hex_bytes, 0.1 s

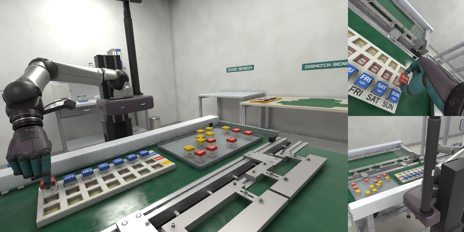R -328 218 386, 0 100 0, 59 0 -80, 14, tips 15 26 124, 15 66 126, 6 45 62, -10 43 56, -22 42 51. Base. Camera 286, -2 21 98, 100 8 0

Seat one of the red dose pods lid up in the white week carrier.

7FF7FD8448028017F3FF0800800800800800800800800800800800800800800800800800800
